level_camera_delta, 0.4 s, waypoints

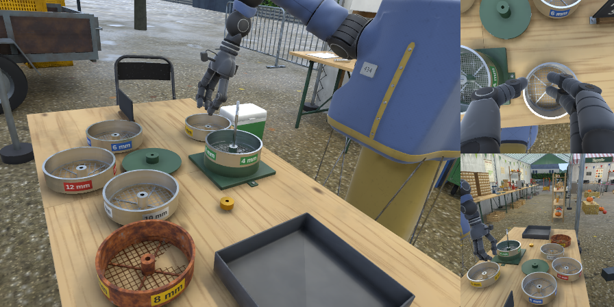R -42 322 935, -28 95 -14, -44 0 90, 35, tips 0 -30 177, 15 27 178, -15 29 178. Camera 445, 4 46 88, 100 -9 0

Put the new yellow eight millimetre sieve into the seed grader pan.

R505528548499506500501t500500500i500501500m500500500
